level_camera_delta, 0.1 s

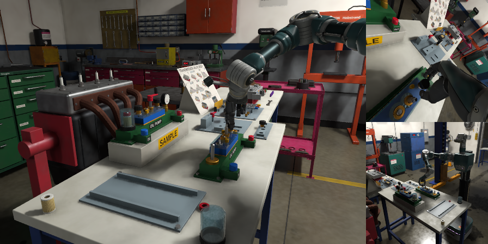R 175 287 937, 0 100 0, 9 0 100, 35, tips 14 21 124, 24 72 125, 6 72 125, -10 40 66, -21 40 59. Base. Camera 392, 0 28 96, 100 1 0

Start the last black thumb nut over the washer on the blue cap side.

R499500501500498500501t500500500i499501500m500500499r500500500l500500500 B500500500
